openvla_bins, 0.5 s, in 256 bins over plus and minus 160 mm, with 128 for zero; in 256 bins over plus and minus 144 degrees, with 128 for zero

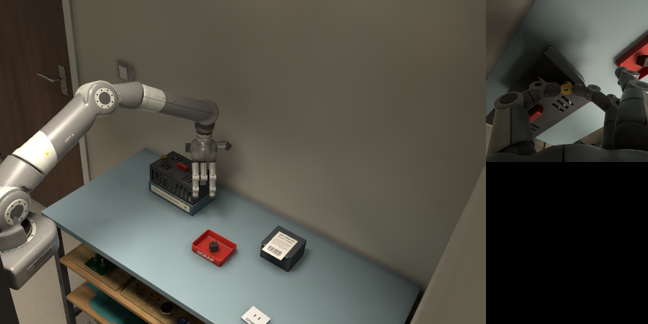R -154 62 1840, -9 84 54, 15 55 -82, 18, tips 0 -23 158, 30 95 176, 0 18 160, -30 95 176. Base. Camera 1272, 9 -81 -58

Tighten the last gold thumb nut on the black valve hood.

127 128 128 123 166 155 4 128 128 128 128 128 128 128 128 128 128 129 128 128 128 128
